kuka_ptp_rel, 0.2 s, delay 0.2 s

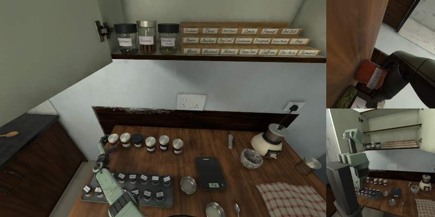R joints -70 30 43 -100 -33 23, 496 639 77, 98 -1 -18, 1 100 0, 78, tips 20 6 149, 27 104 150, 5 104 150, -16 105 145. Torso joints 646. Base. Head 24 38. Camera 109 35 879, 72 32 -62, 40 -92 0

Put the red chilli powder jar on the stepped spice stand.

PTP_REL {A1 0.00, A2 0.02, A3 -0.05, A4 -0.03, A5 -0.01, A6 0.04}
GRIP(55.1)
SET_thumb({thumb_x 2.0, thumb_y 25.5, thumb_z -5.5})
SET_index({index_x 0.0, index_y -15.3, index_z -1.9})
SET_middle({middle_x 0.0, middle_y -10.0, middle_z -1.5})
SET_ring({ring_x -0.1, ring_y -2.9, ring_z 0.1})
